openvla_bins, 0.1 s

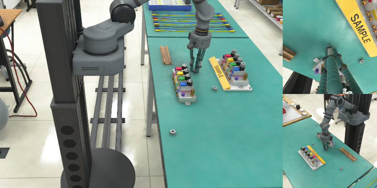R 281 -130 1464, -4 82 57, 100 1 5, 21. Base. Camera 759, 3 -81 -58

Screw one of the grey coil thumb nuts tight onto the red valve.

127 118 120 128 126 126 33 128 128 128
